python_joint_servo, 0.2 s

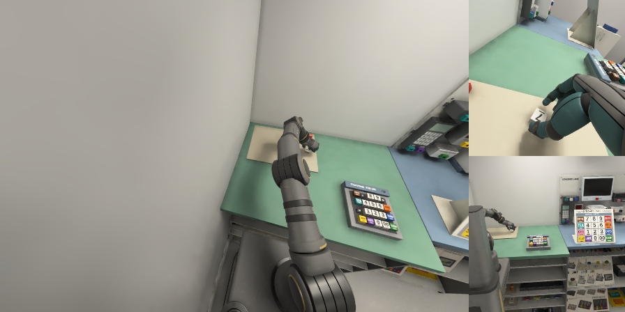R joints -26 67 -42 52 -6 65 126, 650 -55 36, 39 -12 -91, -31 -95 0, 20, tips 13 17 104, 13 62 106, 6 36 63. Torso joints 471. Base. Camera 15 179 639, 62 17 -77, 26 -97 0
arm.servo_j([-0.455, 1.168, -0.730, 0.911, -0.096, 1.134, 2.197])
arm.gripper.move(0.020)
arm.move_thumb(0.013, 0.017, 0.104)
arm.move_index(0.013, 0.062, 0.106)
arm.move_middle(0.006, 0.036, 0.063)
torso.move(0.471)
base.move(0.000, 0.000, 0.000)

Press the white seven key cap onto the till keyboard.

arm.servo_j([-0.451, 1.189, -0.727, 0.905, -0.094, 1.123, 2.208])
arm.move_thumb(0.013, 0.016, 0.104)
arm.move_middle(0.006, 0.036, 0.062)
